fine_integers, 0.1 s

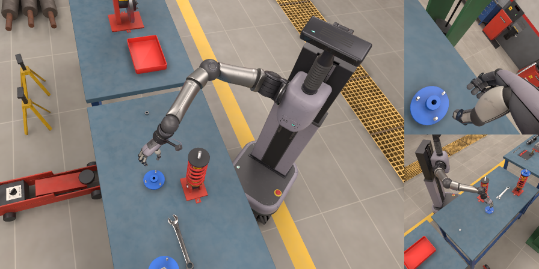R 614 -385 145, 3 9 -100, 89 -45 -1, 42, tips 13 12 105, 18 67 105, 3 66 105, -10 68 102. Base. Camera 1082 65 1349, -49 -25 -83, -57 81 9
61364,-38485,14462,-26207,-16199,-1190,4157,1284,1245,10488,1792,6675,10523,348,6649,10519,-1013,6762,10236,0,0,0

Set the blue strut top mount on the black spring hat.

62613,-37110,9506,-26836,-15776,-573,4186,1297,1205,10491,1789,6697,10525,344,6629,10534,-1018,6740,10228,-7,-1,0
